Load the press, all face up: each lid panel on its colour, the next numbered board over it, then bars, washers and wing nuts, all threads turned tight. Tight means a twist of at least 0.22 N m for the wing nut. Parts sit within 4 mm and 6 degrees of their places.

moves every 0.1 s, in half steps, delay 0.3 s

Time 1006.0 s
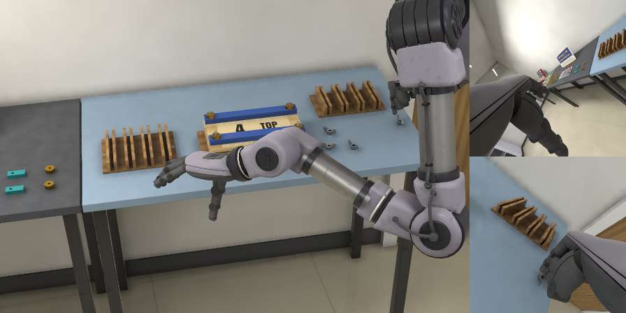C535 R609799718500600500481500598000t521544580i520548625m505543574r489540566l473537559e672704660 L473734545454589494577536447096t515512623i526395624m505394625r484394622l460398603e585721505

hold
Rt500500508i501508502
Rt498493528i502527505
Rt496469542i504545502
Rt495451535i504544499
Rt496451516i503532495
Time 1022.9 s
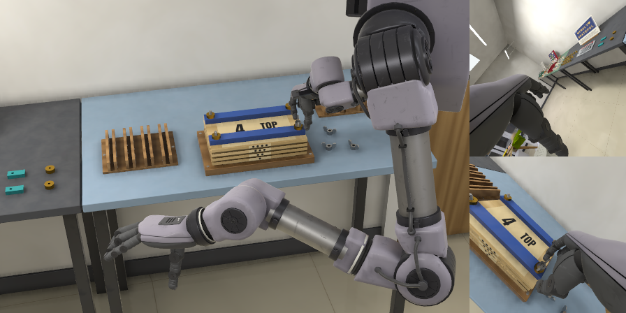C535 R539781681500600500466500594025t515519625i523575626m505543574r489540566l473538559e625711639 L455734497456589485585536462096t515512623i526395624m505394625r484394622l460398603e573721478

R505500469500508500500
R491500466500508500500i499493500
R478500471500506500500i499492499
R467498482500506500500
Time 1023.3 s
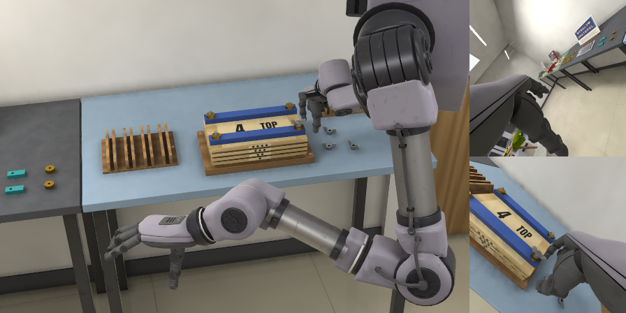C535 R544781679500600500471500596027t515519625i523579626m505543574r489540566l473538559e628710635 L455734497456589485585536462096t515512623i526395624m505394625r484394622l460398603e573721478

R463498495500508500500i499495499
R463498506500508500500
R465498513500506500500
R469498526500506500500
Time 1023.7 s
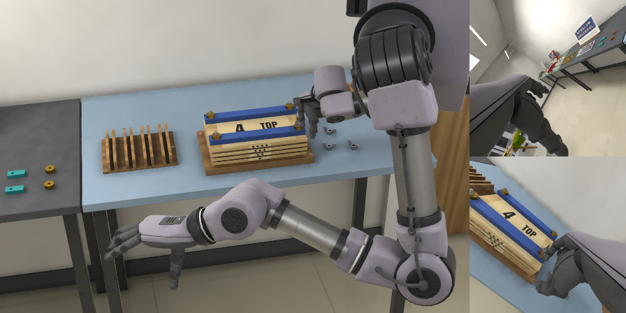C535 R541781672500600500477500597024t515519625i523573625m505543574r489540566l473538559e623715625 L455734497456589485585536462096t515512623i526395624m505394625r484394622l460398603e573721478

R478500534500506500500i500504501
R498500537500506500500i500506502
R519502532500506500500i501508502
R531502519500508500500i501507501
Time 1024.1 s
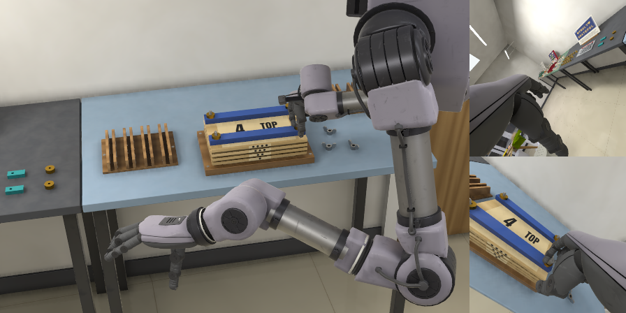C535 R534781675501600500483500599021t515519625i522567624m505543574r489540566l473538559e616719627 L455734497456589485585536462096t515512623i526395624m505394625r484394622l460398603e573721478

R537502505500508500500i501507500
R534504494501508499500
R531504485501508499500
R525502477499508499500
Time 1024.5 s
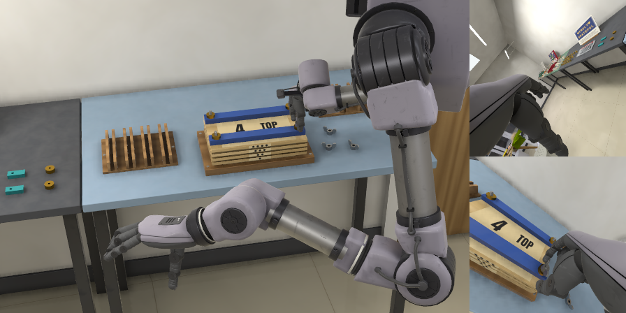C535 R536781681500600500488500599023t515519625i523571626m505543574r489540566l473538559e617717633 L455734497456589485585536462096t515512623i526395624m505394625r484394622l460398603e573721478

R519502471499508499500i500496500
R507502467500508500500i499493500
R492502465500508500500i499490500
R477502478499508499500i499487499
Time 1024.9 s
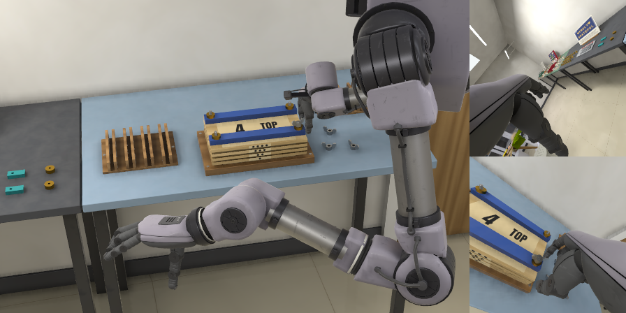C535 R541781678500600500493500600028t515519625i524581626m505543574r489540566l473538559e620716630 L455734497456589485585536462096t515512623i526395624m505394625r484394622l460398603e573721478

R467502491499508499500i499485499
R473500496i499485498
Ri499486498
Ri499486498
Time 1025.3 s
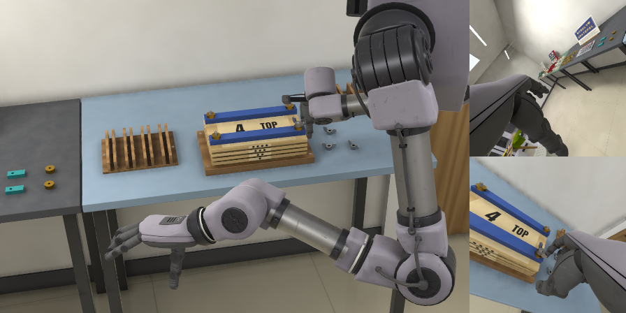C535 R541781673501600500500500600029t515519625i524582626m505543574r489540566l473538559e617718623 L455734497456589485585536462096t515512623i526395624m505394625r484394622l460398603e573721478

Ri499486498
Ri499493499
Ri500498499
R497500500i500501500
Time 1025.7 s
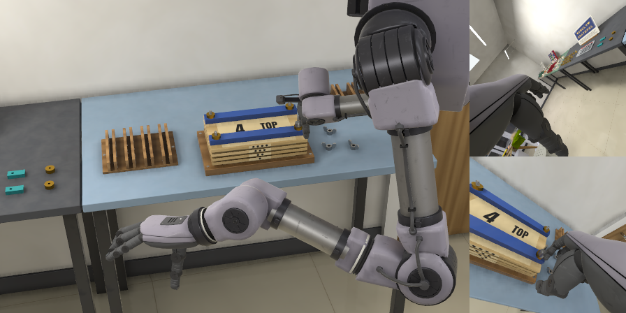C535 R539781673501600500503500600023t515519625i523571625m505543574r489540566l473538559e614720622 L456734497456589485585536462096t515512623i526395624m505394625r484394622l460398603e573721478

R501500501i500503500
R507494504i500504501
R513482507i500506501
R519472510501502501500t500505500i500500501
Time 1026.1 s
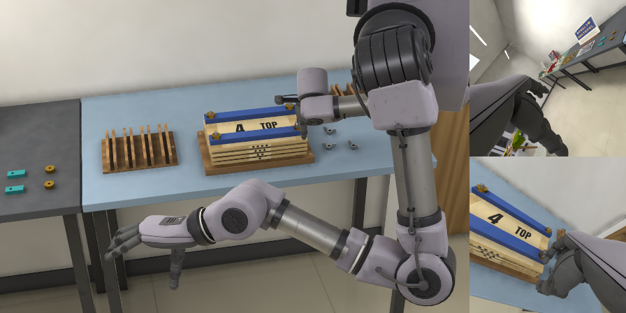C535 R538781672501600500502500600020t515519625i522566624m505543574r489540566l473538559e614720622 L455734497456589485585536462096t515512623i526395624m505394625r484394622l460398603e573721478

R524460512503506500500t500505499
R533470518504510496500t500502500i500501501
R544498526506516494500t500501500i500501500
R547534535504520496500t500505499i499496499m500500499r500500499l500500499
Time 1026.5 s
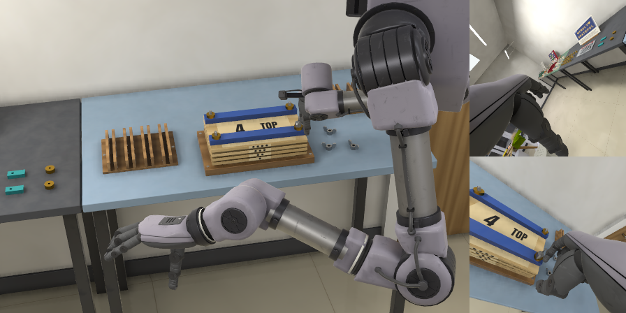C535 R541778674500600500502500600022t515520625i523570625m505543574r489540566l473538559e618718624 L455734497456589485585536462096t515512623i526395624m505394625r484394622l460398603e573721478

R542568538500522497500t500501500i500499500m500500501r500500501l500500501
R535586539497524500500t500502500i500497500m500501500r500500501l500500501
R533588541497526503500t500499501i500502501m500500501r500500501l500500501
R532574536497526506500i500501500
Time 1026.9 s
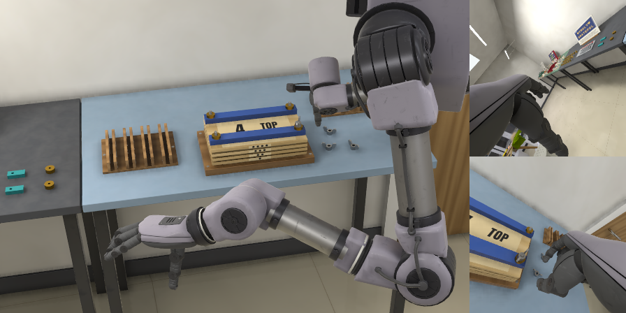C535 R549777679503600503513497599017t515524624i522569625m505543574r489540566l473538559e622714631 L455734497456589485585536462096t515512623i526395624m505394625r484394622l460398603e573721478

R526554528497522506500t500499500
R517530517499514504500
R509512508
R503502503500502500500
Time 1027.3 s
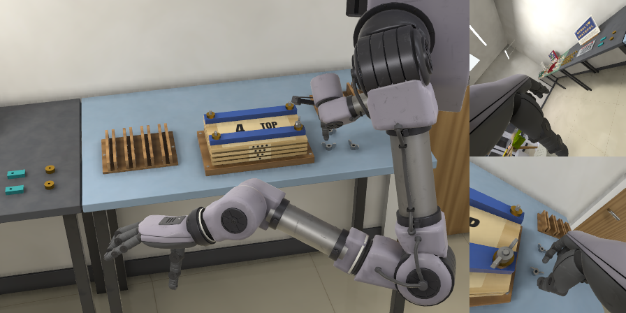C535 R557795688502600500532499595016t515525625i522568626m505544574r489540566l473538560e619715636 L455734497456589485585536462096t515512623i526395624m505394625r484394622l460398603e573721478

hold
hold
hold
R497508500
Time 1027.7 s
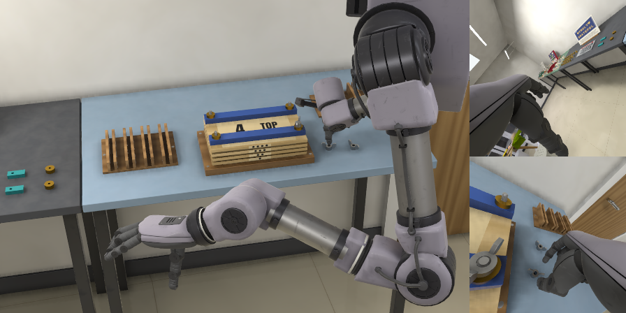C535 R559799690500600499538501592017t515524624i522569626m505543575r489540566l473538560e618715638 L455734497456589485585536462096t515512623i526395624m505394625r484394622l460398603e573721478

R497516500
R497524500
R497530500
R497528500
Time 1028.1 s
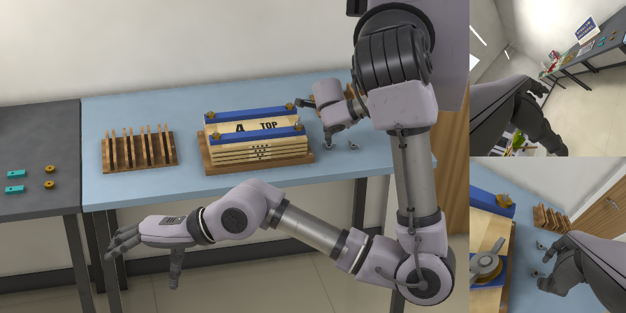C535 R559800690500600499538501592017t515524624i522569626m505543575r489540566l473538560e617716638 L455734497456589485585536462096t515512623i526395624m505394625r484394622l460398603e573721478

R500520500t500502500i500499500
R500512500t500505500i499495500
R500506500t500505500
Rt500505500i499495500
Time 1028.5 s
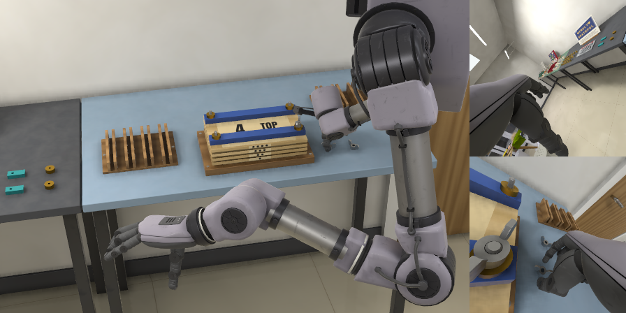C535 R558806690500600499538501592017t515524624i522569626m505543575r489540566l473538560e614718636 L455734497456589485585536462096t515512623i526395624m505394625r484394622l460398603e573721478

Rt500504500i499495500
R500500500t500504500i500495500
Rt500504500i500495500
Rt500500499i500499500
